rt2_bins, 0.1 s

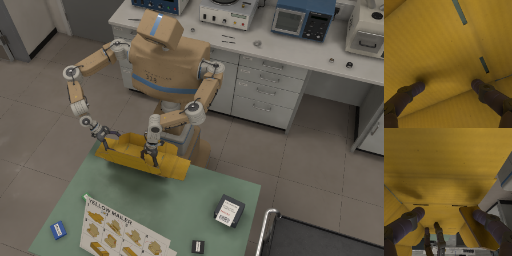R 432 -150 898, -2 66 -75, -100 -2 1, 68, tips 0 -41 146, 0 43 147. L 476 50 879, 23 -13 -96, 46 89 -1, 65, tips 0 41 146, 0 -41 147. Base. Camera 1348 584 2506, -58 -19 -79, -32 95 1

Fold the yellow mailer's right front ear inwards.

0 131 136 130 119 128 127 124 128 128 128 128 128 128 128 128 128 128 128 128 106 128 128 128 128 128 128 128 128 128
